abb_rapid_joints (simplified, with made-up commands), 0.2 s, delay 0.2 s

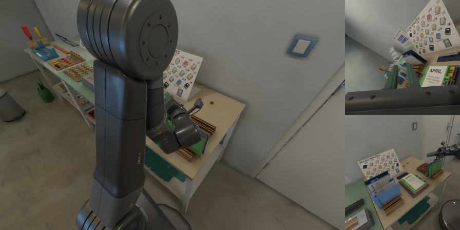R joints 81 30 128 -57 -76 -112, 272 -412 1051, 89 -45 -4, -32 -56 -77, 18. Torso joints 419. Base. Head -44 45. Camera -112 -58 1462, 51 -49 -71, -70 -72 0
MoveAbsJ [81.0,30.4,128.3,-57.0,-75.5,-112.2], v10, fine, tool0;
g_MoveTo 18.4;
Set_torso [418.6];
Set_base [0.0,0.0,0.0];
Set_head [-44.3,45.1];

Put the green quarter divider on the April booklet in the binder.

MoveAbsJ [105.9,34.1,112.2,-101.6,-84.6,-118.4], v1000, fine, tool0;
